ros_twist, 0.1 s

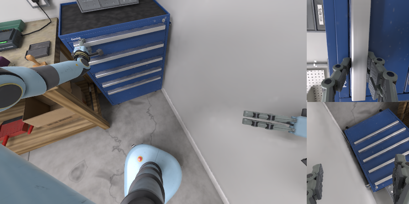R 392 -260 114, 33 58 -75, -51 78 37, 104. L 529 628 98, 79 60 -10, -8 -5 -100, 24. Camera 131 26 468, 44 18 -88, 38 -92 0

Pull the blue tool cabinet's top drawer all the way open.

right_twist: {linear: {x: 0.003, y: 0.004, z: -0.002}, angular: {x: 0.00, y: 0.00, z: 0.00}}
right_gripper: {position: 0.104}
left_twist: {linear: {x: -0.066, y: -0.074, z: -0.001}, angular: {x: 0.00, y: 0.00, z: 0.00}}
left_gripper: {position: 0.000}
